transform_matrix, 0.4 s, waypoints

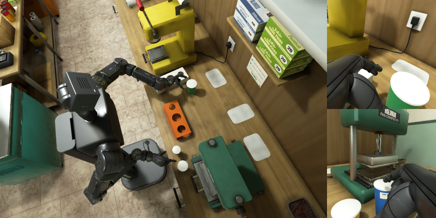R 317 -204 113, 73 7 -68, 41 -84 36, 59, tips 13 -9 104, 13 88 104, 5 36 62, -9 34 56, -18 33 50. L 592 255 114, 67 -42 -61, -53 -85 0, 81, tips 13 11 103, 20 -88 105, 6 -89 105, -8 -34 56, -18 -33 50. Base. Camera 340 -456 1257, 3 45 -89, 94 -32 -12
right matrix: 0.547 0.409 0.730 0.317 0.540 -0.839 0.065 -0.204 0.639 0.359 -0.680 0.113; gripper: 0.059; thumb: 0.013 -0.009 0.104; index: 0.013 0.088 0.104; middle: 0.005 0.036 0.062; ring: -0.009 0.034 0.056; little: -0.018 0.033 0.050
left matrix: 0.517 -0.526 0.675 0.592 -0.322 -0.850 -0.416 0.255 0.793 -0.002 -0.610 0.114; gripper: 0.081; thumb: 0.013 0.011 0.103; index: 0.020 -0.088 0.105; middle: 0.006 -0.089 0.105; ring: -0.008 -0.034 0.056; little: -0.018 -0.033 0.050
base: 0.000 0.000 0.000

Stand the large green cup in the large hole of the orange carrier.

right matrix: 0.674 0.020 0.738 0.317 0.096 -0.994 -0.060 -0.251 0.732 0.111 -0.672 0.117; middle: 0.005 0.037 0.061; ring: -0.009 0.034 0.055; little: -0.018 0.033 0.049
left matrix: 0.517 -0.526 0.675 0.592 -0.323 -0.850 -0.416 0.256 0.793 -0.003 -0.610 0.114; index: 0.020 -0.089 0.105; ring: -0.008 -0.034 0.055; little: -0.018 -0.033 0.051
